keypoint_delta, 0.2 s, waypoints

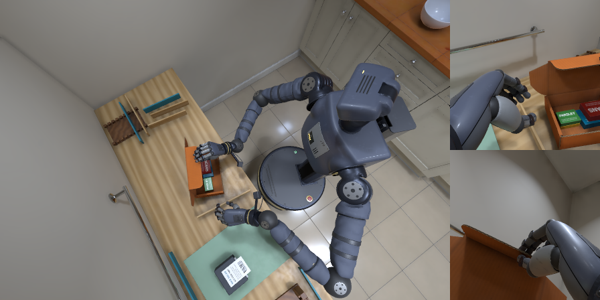R -175 972 270, -90 13 -41, -13 -99 -3, 3, tips 15 41 123, 20 58 125, 4 59 125, -14 59 123, -27 58 109. L -55 988 64, -42 80 44, 90 29 32, 28, tips 15 -25 125, 21 -69 126, 4 -68 125, -13 -69 122, -28 -71 109. Base. Camera 1995, -5 95 31, 100 5 0

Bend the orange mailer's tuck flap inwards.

R506482502506521501501512500t500499500i500501500m500501500r500501499l500502500 L499500500505502501497499498t499500500i500500499m500500500r500500500l500500500 B500500500
